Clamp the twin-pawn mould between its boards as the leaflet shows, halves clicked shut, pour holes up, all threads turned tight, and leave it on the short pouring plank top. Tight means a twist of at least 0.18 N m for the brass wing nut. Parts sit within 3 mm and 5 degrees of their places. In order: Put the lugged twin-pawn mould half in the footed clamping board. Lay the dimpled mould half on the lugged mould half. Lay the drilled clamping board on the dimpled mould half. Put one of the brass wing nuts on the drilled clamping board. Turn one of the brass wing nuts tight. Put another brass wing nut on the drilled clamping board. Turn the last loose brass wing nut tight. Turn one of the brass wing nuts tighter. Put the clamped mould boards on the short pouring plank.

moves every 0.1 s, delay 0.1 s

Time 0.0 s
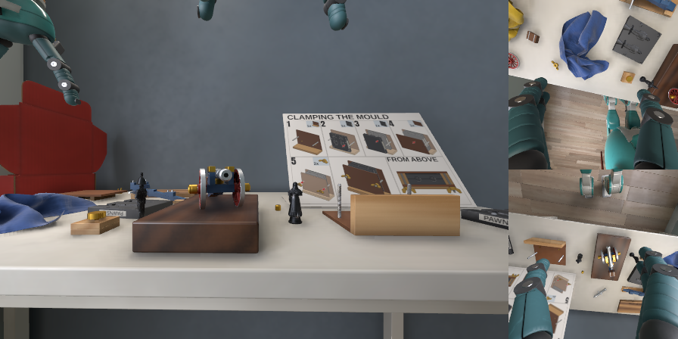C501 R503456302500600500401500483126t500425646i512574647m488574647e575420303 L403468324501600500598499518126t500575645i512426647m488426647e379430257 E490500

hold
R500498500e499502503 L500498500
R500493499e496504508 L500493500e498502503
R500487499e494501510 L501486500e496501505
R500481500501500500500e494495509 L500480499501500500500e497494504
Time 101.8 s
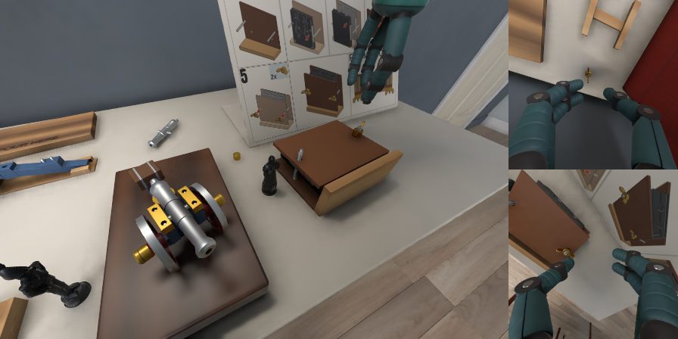C546 R544530330500600500521500598056t500463645i512536646m488536646e585475268 L334532317495600497427494432028t500524646i512478647m488478646e361445254 E515545

hold
hold
L501509500500500499500
L501517500501500498500
L501522501501500498500
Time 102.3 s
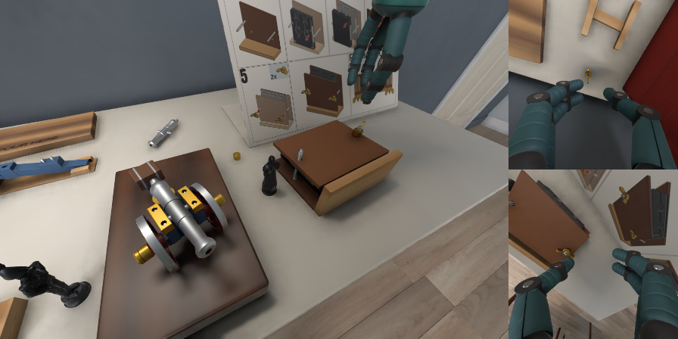C546 R544530330500600500521500598056t500463645i512536646m488536646e585475268 L334533317495600497427495432028t500524646i512478647m488478646e361445255 E515545

L501522500501500498500
L501523500501501497500
L501522500
L501519500501500499500
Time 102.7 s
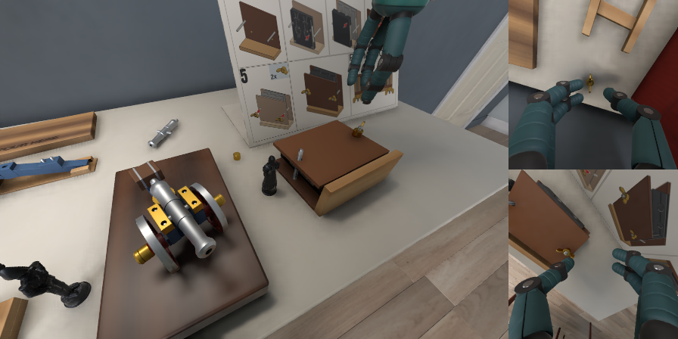C546 R544530330500600500521500598056t500463645i512536646m488536646e585475268 L334543317499600499426499432028t500524646i512478647m488478646e361450258 E515545

L500515499
L500508500
L500503500
hold
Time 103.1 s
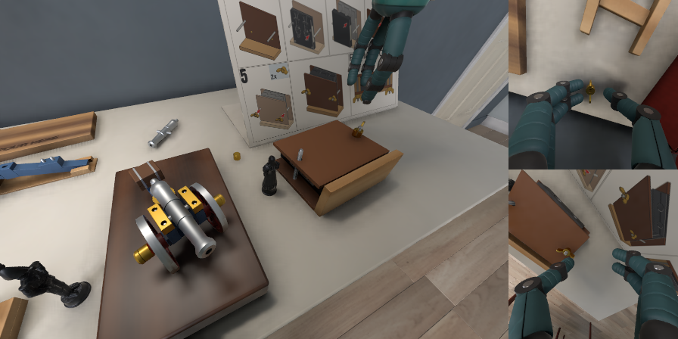C546 R544530330500600500521500598056t500463645i512536646m488536646e585475268 L335549317500600500426500432028t500524646i512478647m488478646e361453260 E515545

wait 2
L500501500
L500503500501500500500
L500505500
L500505499
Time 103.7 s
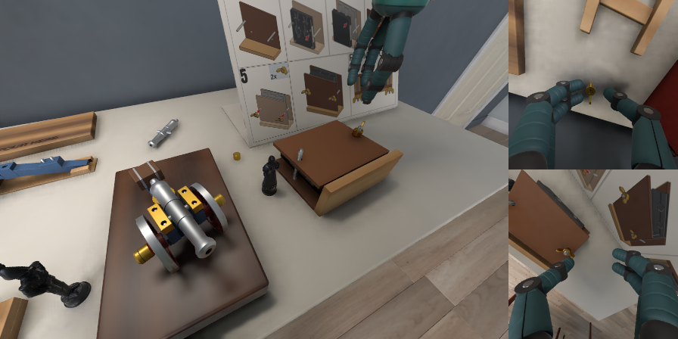C546 R544530330500600500521500598056t500463645i512536646m488536646e585475268 L335550317500600500426500432028t500524646i512478647m488478646e361453260 E515545

L500504500
L500504500
L500500500
hold
hold
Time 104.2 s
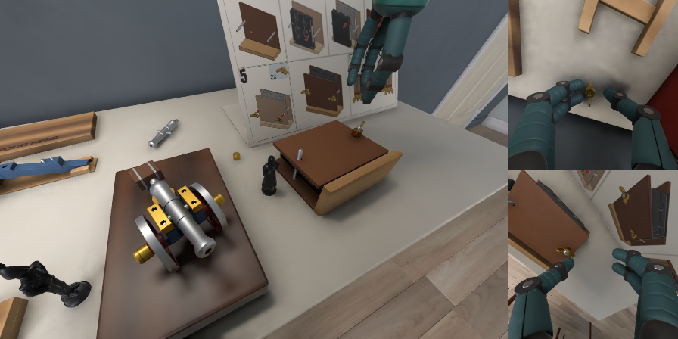C546 R544530330500600500521500598056t500463645i512536646m488536646e585475268 L334552317500600500426500432028t500524646i512478647m488478646e361454260 E515545

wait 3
L499502500t500496500i500503500m500503500
L499504500t500495500i500505500m500505500
L500504500t500495500
Lt500495500i500505500m500505500
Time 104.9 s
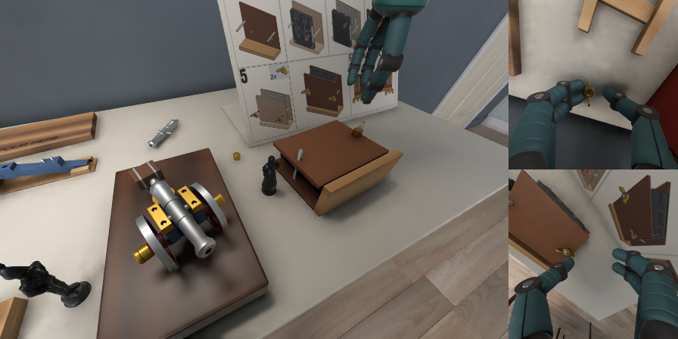C546 R544529330500600500521500598056t500463645i512536646m488536646e585475268 L334552317500600501427500432025t500522646i512479647m488480646e361454260 E515545

Lt500495500i500505500m500505500
Lt500494500i500505500m500505500
Lt500494500i500505500m500505500
Lt500494500i500505500m500505500
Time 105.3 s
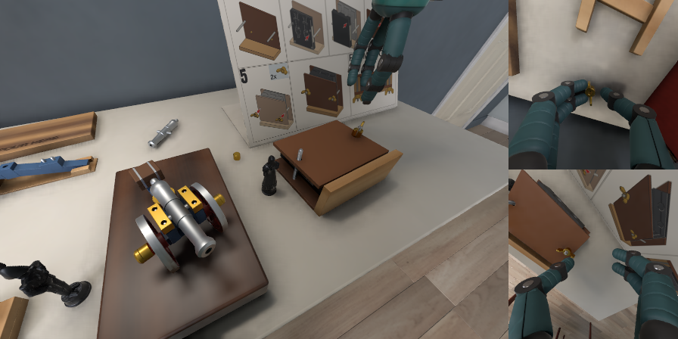C546 R544530330500600500521500598056t500463645i512536646m488536646e585475268 L334552317499600500427500432016t500518646i512485647m488486647e361454260 E515545

Lt500494499i500505500m500505500
Lt500493499i500505500m500505500
Lt500496500i500505500m500505500
Lt500498499i500501499m500501499
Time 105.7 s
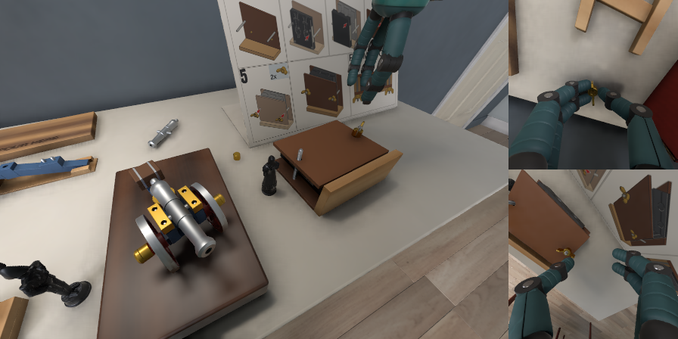C546 R544530330500600500521500598056t500463645i512536646m488536646e585475268 L334551317499600500427499432007t500515646i512490647m488491647e361454260 E515545

Lt500493497i500505498m500505498
Lt500487494i500509496m500508496
Lt500483492i500511495m500511495
Lt500484493
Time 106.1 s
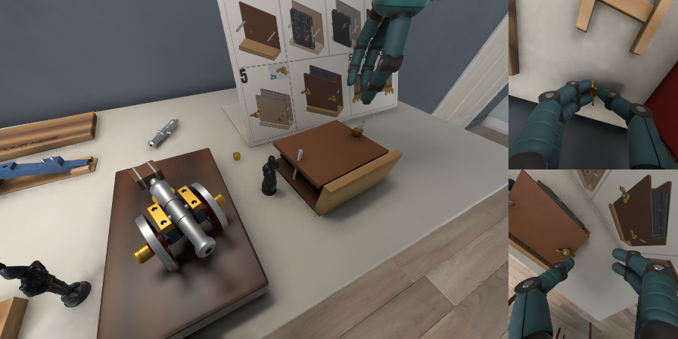C546 R544530330500600500521500598056t500463645i512536646m488536646e585475268 L334552317499600500427500432005t500514645i512491646m488492646e361454260 E515545

R501500500 L502502500
R509500498 L502491499
R519500495 L505478498
R531500491 L512465496500503500500t500491496i500509496m500506497
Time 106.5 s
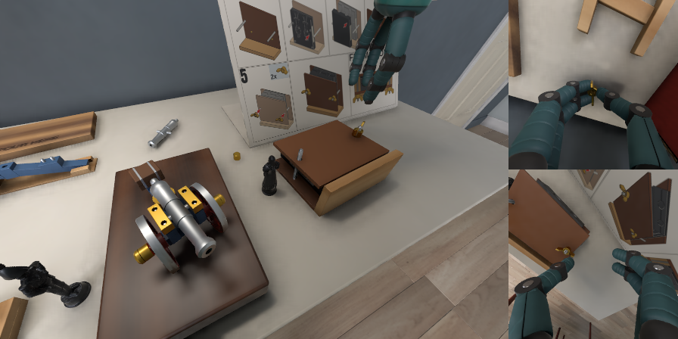C546 R546530329500600500521500598056t500463645i512536646m488536646e586475267 L335551317500600500426500432004t500512645i512491646m488493646e361453259 E515545

R540500489 L523461494500506500500
R541500489 L535466495500510499500
R537500491 L544474497500513499500t500490496m500507497
R529501493 L549479498499514499500
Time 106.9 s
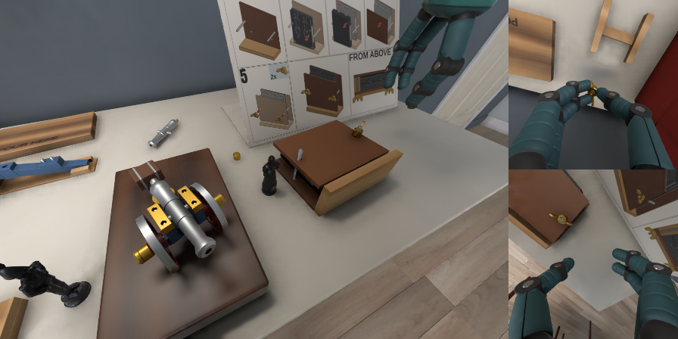C546 R561529325500600500521500598056t500463645i512536646m488536646e597475260 L344535315500600501421500439004t500513645i512490646m488492646e360442251 E515545

R521500495 L550480498499514499500
R511500497 L550482498500514499500
R503500499 L551484497500514500500
L551485497500514500500
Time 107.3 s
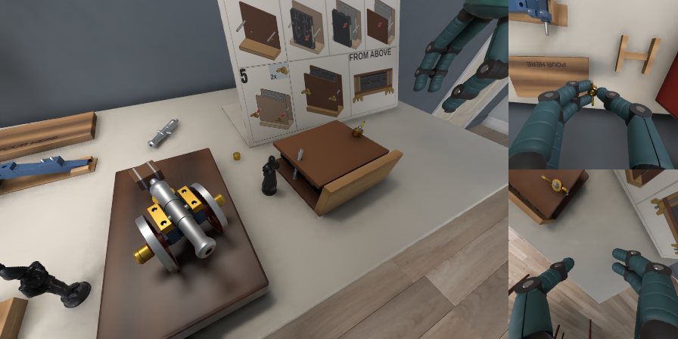C546 R571529322500600500521500598056t500463645i512536646m488536646e603475256 L365527314500600500410500457004t500513645i512490646m488492646e361437246 E515545

L551486497500515499500
L552489497499515499500
L553491497499514499500
L553493497500514499500
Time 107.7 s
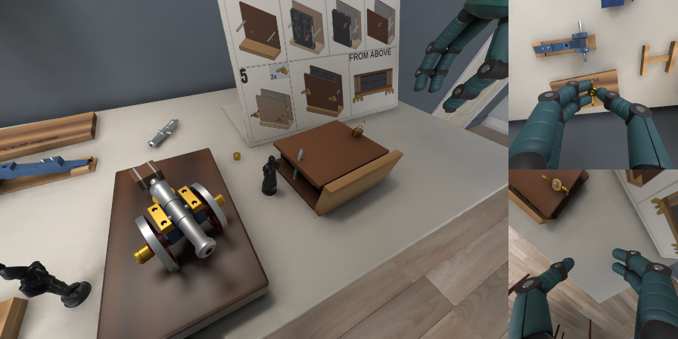C546 R571529322500600500521500598056t500463645i512536646m488536646e603475256 L388521312500600500402500478004t500513645i512490646m488492646e361437248 E515545

L554495497500514499500
L553496497500514500500
L553497496500514500500
L553497496500514499500e514514534
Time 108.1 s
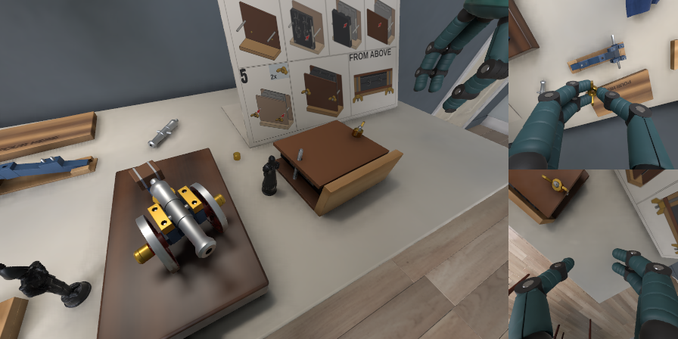C546 R571529322500600500521500598056t500463645i512536646m488536646e603475256 L411518311500600500400500499004t500513645i512490646m488492646e363442257 E515545

L553498496500515499500
L553498496500515500500
L553498496500514500500
L553499496499513499500
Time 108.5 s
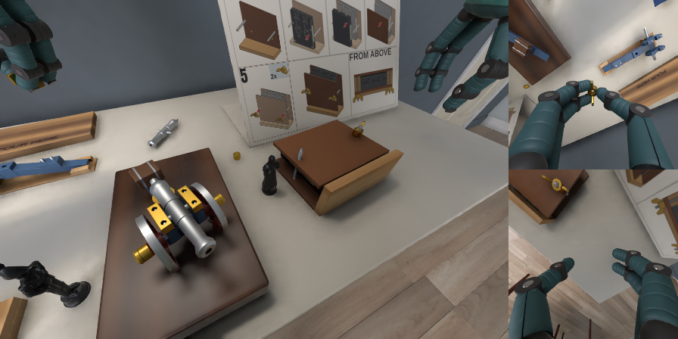C546 R571529322500600500521500598056t500463645i512536646m488536646e603475256 L434517309500600500402500521004t500513645i512490646m488492646e370449273 E515545

L553500496500513499500
L553502496500513500500e540512538
L553503496500513500500
L552505495501513500500
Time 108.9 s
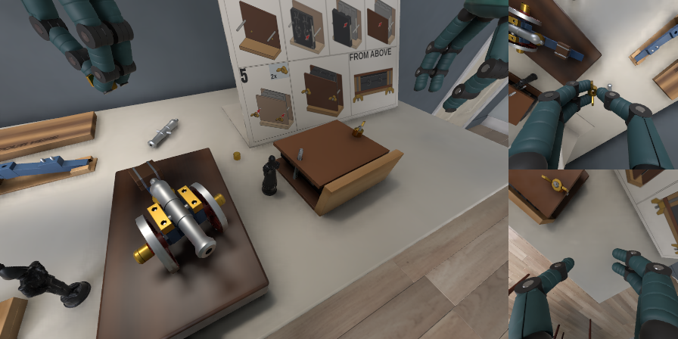C546 R571529322500600500521500598056t500463645i512536646m488536646e603475256 L458517308500600500408501540004t500513645i512490646m488492646e385456291 E515545

L552507495501512499500
L552509495500511499500
L551510495500511500500
L551512495501511500500
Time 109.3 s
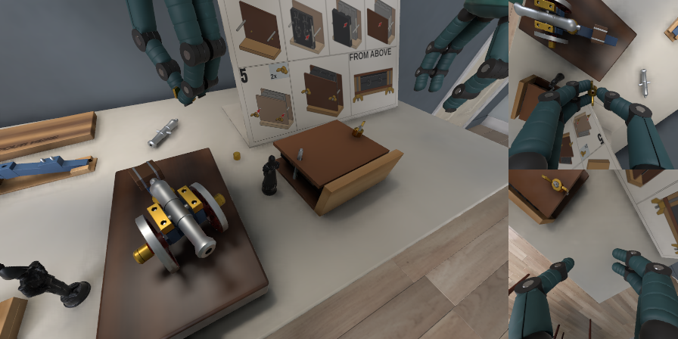C546 R571529322500600500521500598056t500463645i512536646m488536646e603475256 L481520306501600500417501556004t500513645i512490646m488492646e406462303 E515545

L551514495501510499500
L548514495500509499500i500510496
L542512495500509499500t500488495i500511495m500508496
L533509497501507499500t500487495i500512495m500509496
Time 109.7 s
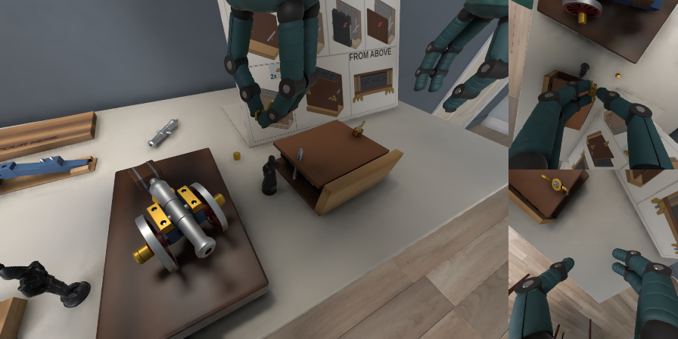C546 R571529322500600500521500598056t500463645i512536646m488536646e603475256 L503526303500600500427500568004t500513645i512490646m488492646e429467308 E515545

L524507498501505500500t500488496i500511496m500508497
L512504499t500491496i500509496m500506498
hold
L500499500
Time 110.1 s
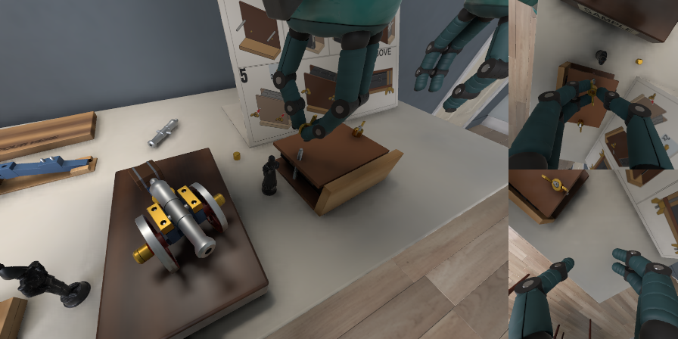C546 R571529322500600500521500598056t500463645i512536646m488536646e603475256 L514529302500600501433500574004t500513645i512490646m488492646e440469308 E515545

Lm500507497
hold
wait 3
R501500500
hold
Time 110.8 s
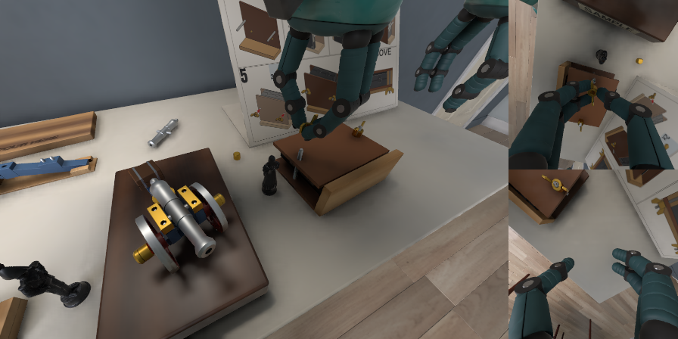C546 R571529322500600500521500598056t500463645i512536646m488536646e603475256 L514529302501600501432500574004t500513645i512491646m488492646e440469308 E515545

hold
hold
L500507501
L499513501499500501500
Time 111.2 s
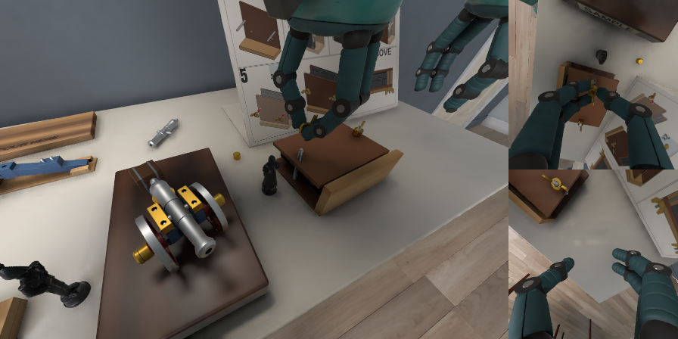C546 R571529322500600500521500598056t500463645i512536646m488536646e603475256 L514529302501600501432500574004t500513645i512491646m488492646e440469308 E515545

L499514501
L500511501
hold
hold
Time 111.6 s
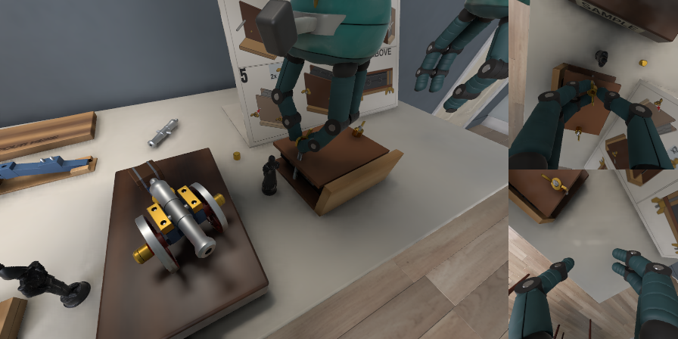C546 R571529322500600500521500598056t500463645i512536646m488536646e603475256 L514534303500600500433500574004t500513645i512491646m488492646e440472308 E515545

L500500500
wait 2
L500502500
L500504500
L500506499
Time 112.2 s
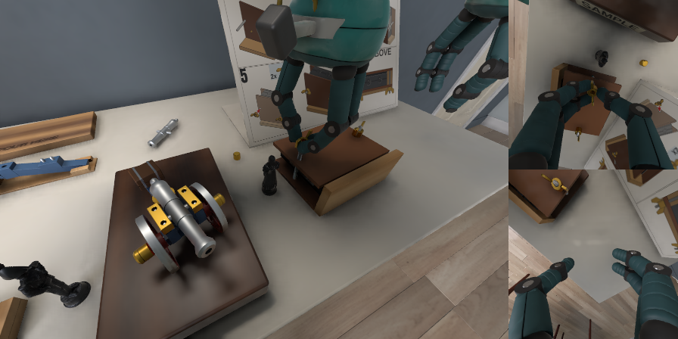C546 R571529322500600500521500598056t500463645i512536646m488536646e603475256 L514535303500600500432500574004t500513645i512491646m488492646e440472308 E515545

L500506499e499500500
L500506500
L500505500
R500500500 L500505500
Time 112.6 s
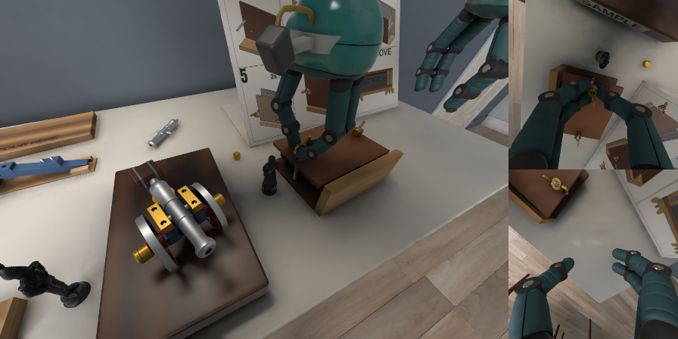C546 R571529322500600500521500598056t500463645i512536646m488536646e603475256 L514537303500600500432500574004t500513645i512491646m488492646e440473308 E515545

L500505500500500499500
L500504500
hold
hold
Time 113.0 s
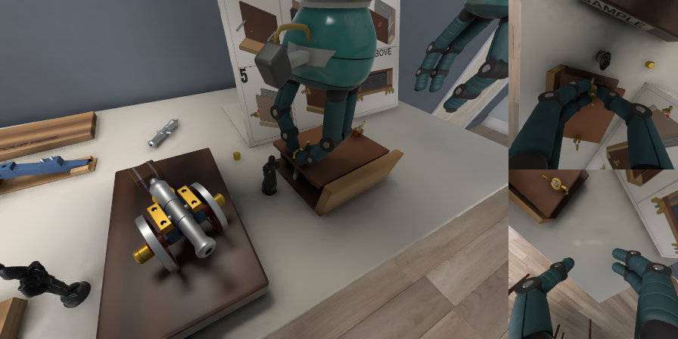C546 R571529322500600500521500598056t500463645i512536646m488536646e603475256 L514539303501600500432501574004t500513645i512491646m488493646e440474307 E515545

L500501500500524500500t500489496i500510496m500507497
L499501500500548500500t500487495m500508497
L499501500500557501500t500486494i500512495
L499501500500558501500t500484493i500514494m500510496
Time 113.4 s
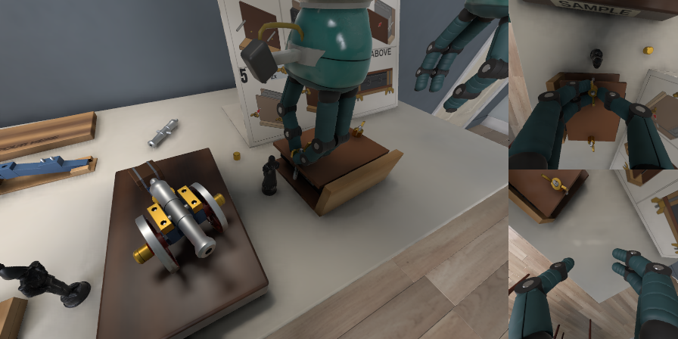C546 R571529322500600500521500598056t500463645i512536646m488536646e603475256 L514539303501600499462501592004t500513645i512491646m488493646e440474307 E515545

L499501499500559500500t500483492i500515493m500511495
L498501500500559500500t500482492i500516493m500512495
L498501500500558500500m500511495
L498501500500558500500
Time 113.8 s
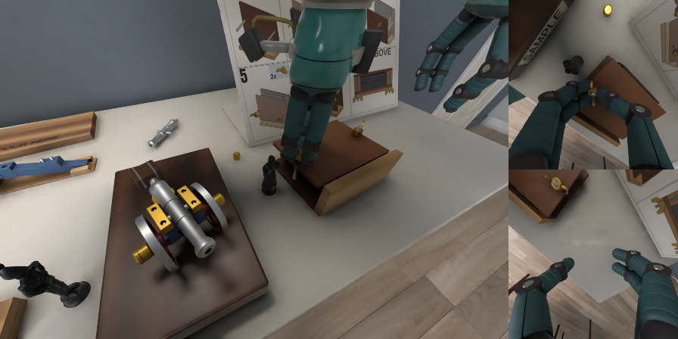C546 R571529322500600500521500598056t500463645i512536646m488536646e603475256 L514539302500600499546501589003t500513645i512491646m488494646e441472308 E515545

L498501500500558500500t500482491
L498501501500558500500
L498501501500559500500
L499501501500559500500
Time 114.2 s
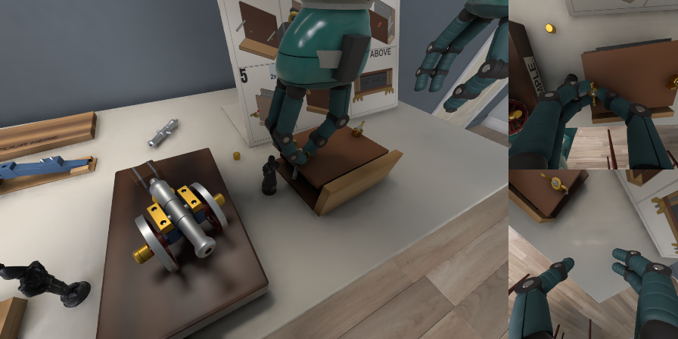C546 R571529322500600500521500598056t500463645i512536646m488536646e603475256 L514540302499600499598501522003t500513645i512491646m488494646e441470308 E515545

L499501501500558501500
L499501501500558500500
L499501501500558500500
L499501501500554500500
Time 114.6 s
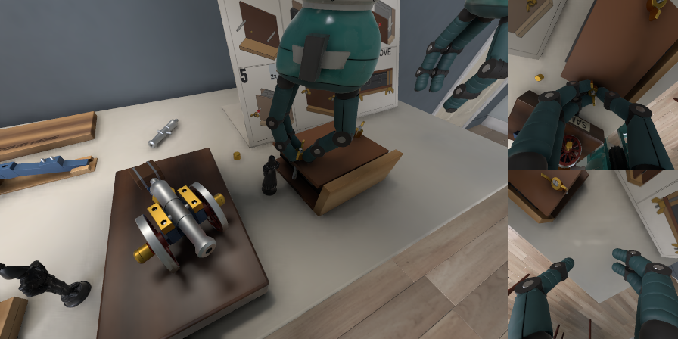C546 R571529322500600500521500598056t500463645i512536646m488536646e603475256 L514540302499600500579501439003t500513645i512491646m488494646e441469308 E515545

L502501502500534500500
L505501503500513500500
L511501506
L516501508
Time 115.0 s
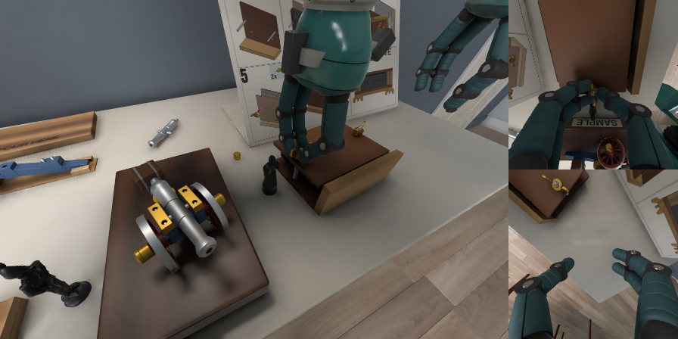C546 R571529322500600500521500598056t500463645i512536646m488536646e603475256 L514540303499600500538501407003t500513645i512491646m488494646e442468308 E515545

L520501509
L521501510
L520501509
L518501508
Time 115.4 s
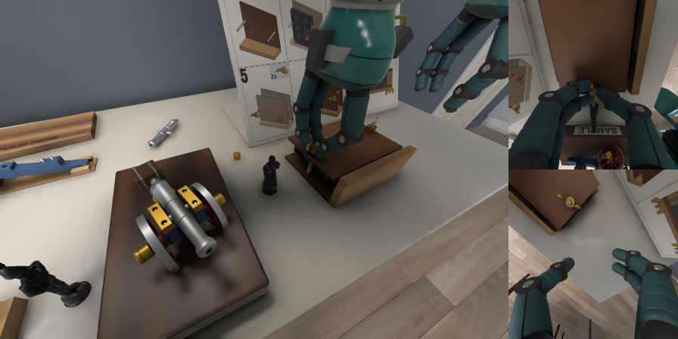C546 R571529322500600500521500598056t500463645i512536646m488536646e603475256 L521540306499600500538501407003t500513645i512491646m488494646e449469307 E515545

L513501505
L508501503
L503501501
L500501500
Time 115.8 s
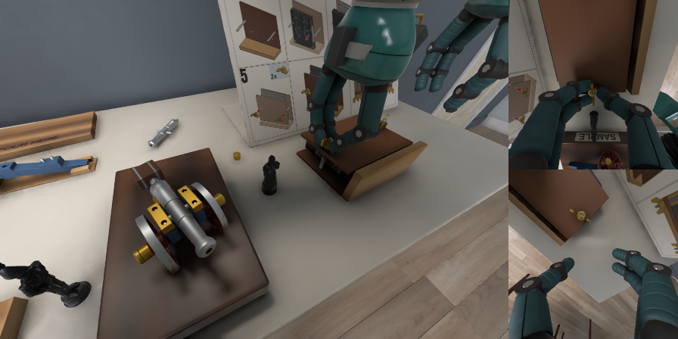C546 R571529322500600500521500598056t500463645i512536646m488536646e603475256 L526540309499600500538501407003t500513645i512491646m488494646e454469306 E515545

hold
hold
R502499500501492501500 L501499499500499499500t500491496i500508497m500505498
R504498500502482502500 L501498499t500501500i500501500m500501500
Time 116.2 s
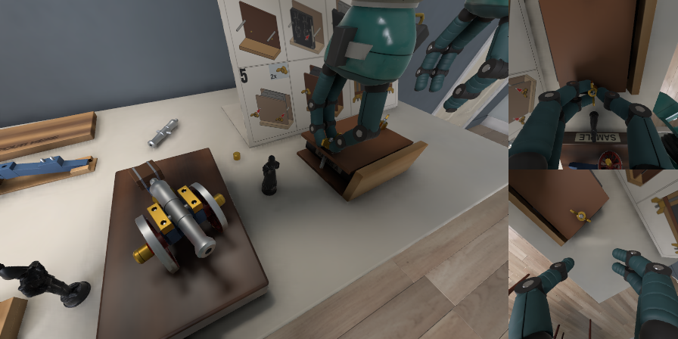C546 R571529322500600500521500598056t500463645i512536646m488536646e603475256 L526540309499600500538501407003t500513645i512491646m488494646e454469306 E515545

R506496499504472503500e509495492 L501497499t500502500i500499500m500499500
R507495499505464504500e511495490 L501497499t500503500i500498500m500498500
R508495498505460505500e510497490 L501497499t500503499i500497499m500496499
R507497498504459505500e509500491 L501498499t500507500i500491499m500489499
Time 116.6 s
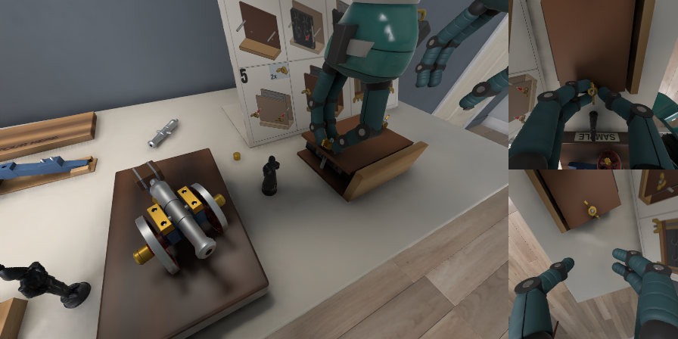C546 R573528322496600504482495598056t500463645i512536646m488536646e607474252 L526539308500600500538500408008t500515645i512489647m488492647e453469306 E515545

R506497498505458505500e507500493 L500497501t500515500i500481499m500478499
R502500497505458505500 L499499502t500521500i500477500m500474500
R492502494505458505500 L499499504t500515500m500481501
R482507490505458504500 L498500503i500491501
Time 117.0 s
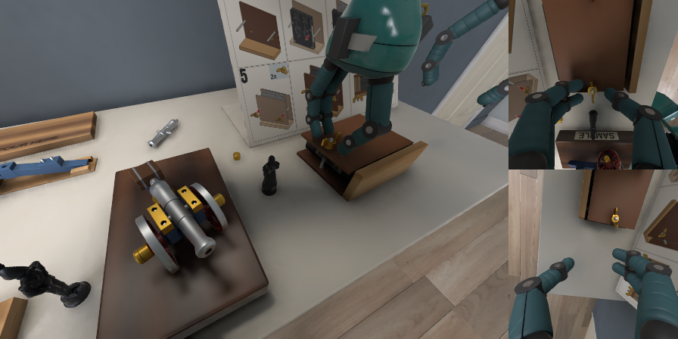C546 R575526321485599505429486569056t500463645i512536646m488536646e610474249 L526538308500600500538500408038t500529645i512473646m488473646e453468306 E515545

R476510488505458504500 L498501503
R475512488505459505500 L499500503m500499500
R477518489504463504500 L499500504
R481523491503470503500 L499500504
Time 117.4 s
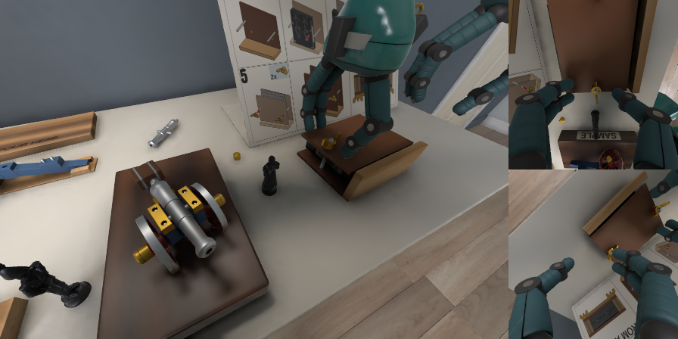C546 R566530316477597500403477513056t500463645i512536646m488536646e609479249 L526538310500600500538500408055t500537645i512464647m488464647e453468306 E515545

R488524494502482502500e496510501 L498500503
R495521498501493501500 L498500502
R499512500
R500505500 L500501501
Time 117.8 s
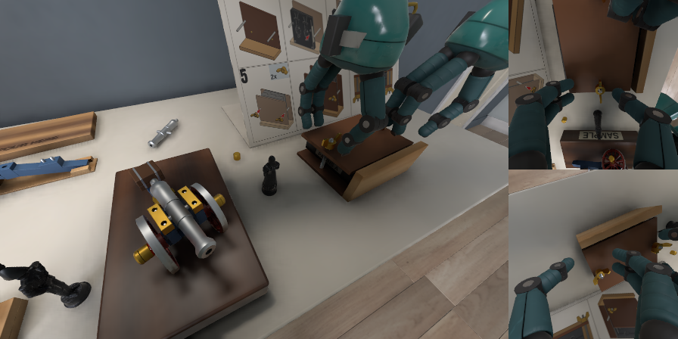C546 R560540314475597496405475483056t500463645i512536646m488536646e607483249 L525538311500600500538500408055t500537645i512464647m488464647e452468306 E515545

hold
hold
R501501500
R501507500
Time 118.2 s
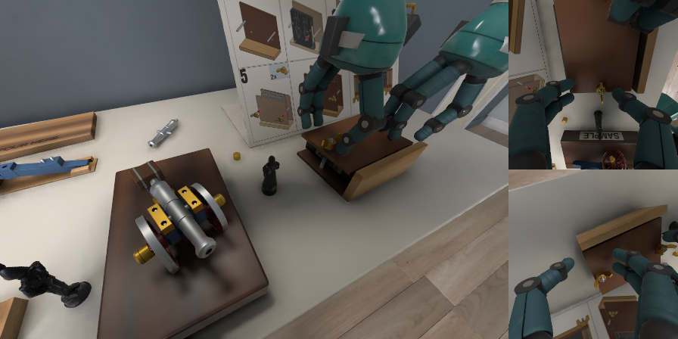C546 R560541314475597496405474483056t500463645i512536646m488536646e607484249 L525538311500600500538500408055t500537645i512464647m488464647e452468306 E515545

R501513499
R501513499
R501509500
R500511500
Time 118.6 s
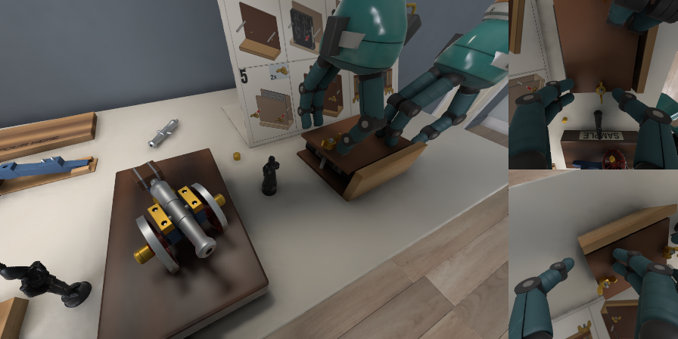C546 R561545314474597496405474483057t500463645i512537646m488537646e607486249 L525538311500600500538500408055t500537645i512464647m488464647e452468306 E515545

R500512500i500499501
Rm500498501
hold
Ri500498502
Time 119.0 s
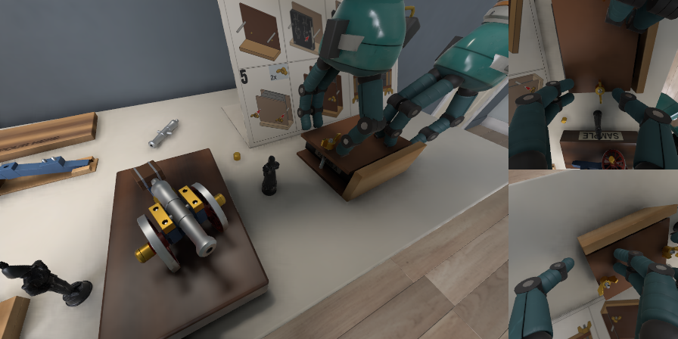C546 R561545314472596496406472483057t500463645i512537646m488538646e607486249 L525538311500600500538500408055t500537645i512464647m488464647e452468306 E515545

Rm500497502
Ri500497502 L500498502
R499513500m500496502 L495498505
L490498508
R499514499m500496501 L488499508
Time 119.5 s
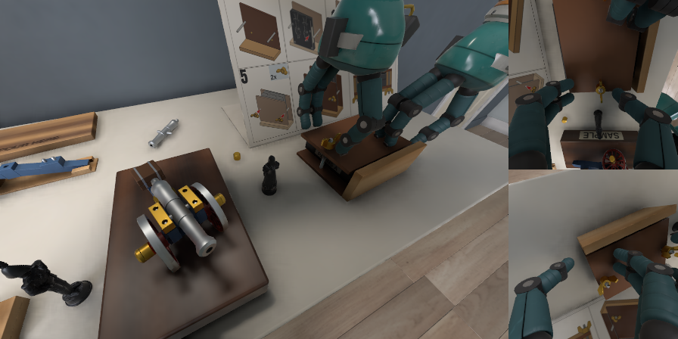C546 R561545314472596496406471483057t500463645i512537646m488537646e607486249 L524538312500600500538500408055t500537645i512464647m488464647e451468307 E515545

Ri500497502 L489499508
Ri500497502m500496501 L491499510
L493500512
Ri500496502 L497500514
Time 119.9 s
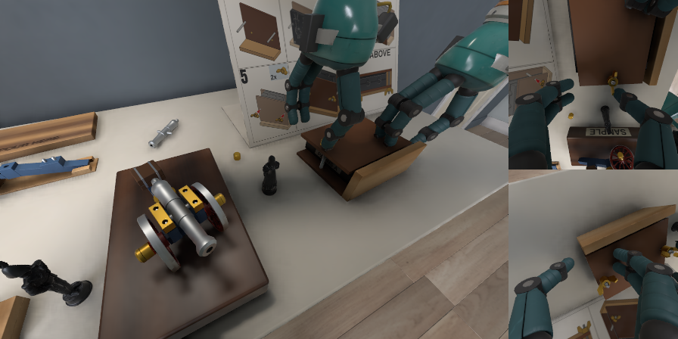C546 R561545314471596496406471483057t500463645i512537646m488537647e607487249 L520538315500600500538500408058t500539645i512464647m488464647e447468308 E515545

Rm500495501 L501500515t500497500
L505499514t500496500
L508499512t500495500
L513499509t500495500
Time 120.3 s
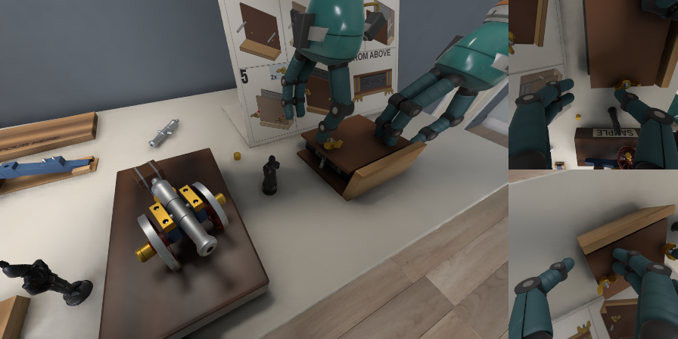C546 R561545314471596496406471483056t500463645i512536647m488536647e607487249 L519538320499600500538500407059t500540646i512464647m488464647e448468308 E515545

Ri500497501 L515500505t500496500
Rm500496500 L515500500
L513500496
L510500493t500502500
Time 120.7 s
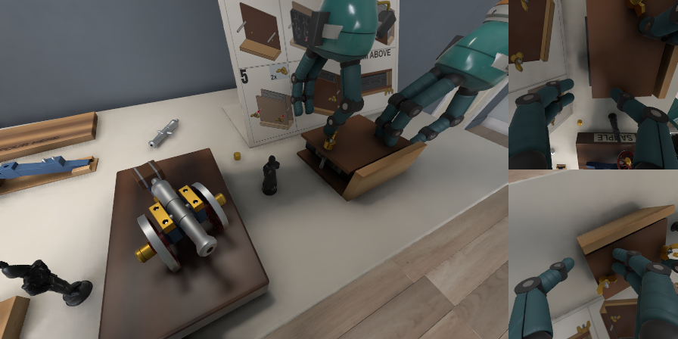C546 R561545314471596496406471483056t500463645i512536647m488536647e607486249 L524538321500600500538500408052t500533645i512464647m488464647e453468306 E515545

L507500490t500504500
L503500488t500505500
L499501488t500506500
L494501490t500507500
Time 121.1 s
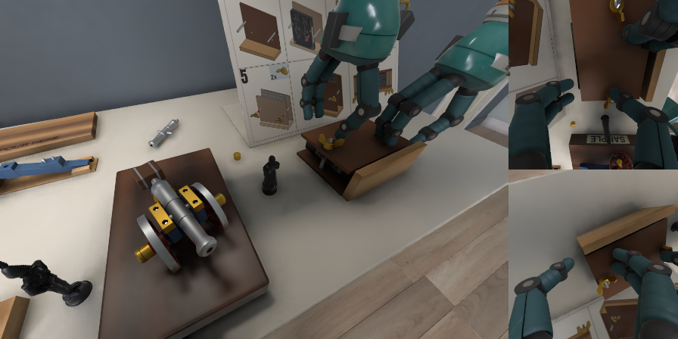C546 R561545314471596496406471483056t500463645i512536646m488536647e607486249 L527537317500600500538500408051t500533645i512464647m488464647e455468306 E515545

L491501492
Lt500505501
Lt500504501
Lt500502501
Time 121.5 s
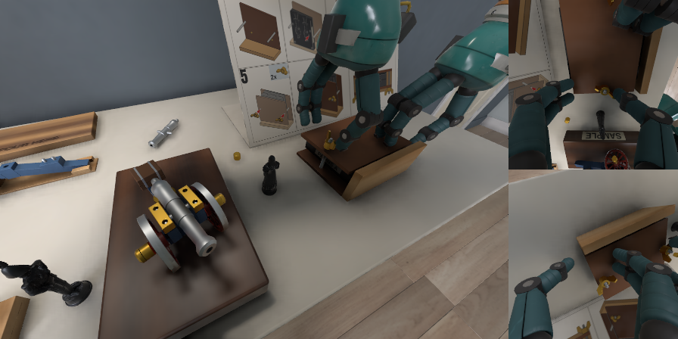C546 R561545314471596496406471483056t500463645i512536646m488536647e607486249 L525538313500600500538500408057t500539645i512464647m488464647e452468307 E515545

hold
R500515499 Lt500499500
L500500501t500498500
Lt500497499
L499501502
L496501501t500497499
L492500501
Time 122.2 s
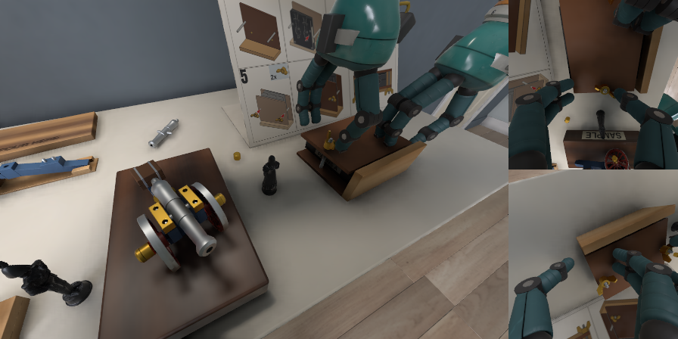C546 R560545314471596496406471483056t500463645i512536646m488536647e607486249 L524538313500600500538500408058t500540645i512464647m488464647e452468307 E515545

L490500502t500497500
L489500505t500497500
L490501509t500497500
Ri500497502 L492501512
